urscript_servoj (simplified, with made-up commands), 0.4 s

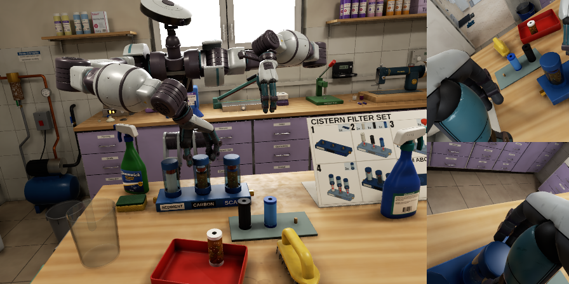R joints 112 17 -101 79 131 -71 -78, 667 114 166, 0 -3 -100, -64 77 -2, 63, tips 22 16 153, 30 99 155, 5 100 154. L joints 136 91 -105 138 71 -74 51, 507 368 295, 0 -1 -100, -100 -2 0, 46, tips 21 -25 153, 30 -91 155, 6 -91 154. Torso joints 510. Base. Camera 1613 166 522, -95 0 -31, 2 100 -7
right: servoj([1.9511, 0.2968, -1.7639, 1.3723, 2.2792, -1.2394, -1.3545])
right: rq_move(120)
right: set_thumb([0.022, 0.016, 0.153])
right: set_index([0.030, 0.099, 0.155])
right: set_middle([0.005, 0.100, 0.154])
left: servoj([2.3727, 1.5912, -1.8266, 2.4156, 1.2445, -1.2899, 0.8899])
left: rq_move(157)
left: set_thumb([0.021, -0.025, 0.153])
left: set_index([0.030, -0.091, 0.155])
left: set_middle([0.006, -0.091, 0.154])
set_torso([0.510])
set_base([0.000, 0.000, 0.0000])

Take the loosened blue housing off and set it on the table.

right: servoj([2.1047, 0.4189, -1.9585, 1.6610, 2.0960, -0.6816, -0.5813])
right: set_thumb([0.021, 0.016, 0.153])
left: servoj([2.3729, 1.5914, -1.8263, 2.4148, 1.2447, -1.2911, 0.8883])
left: set_thumb([0.021, -0.024, 0.153])
set_base([0.000, 0.000, 0.0004])
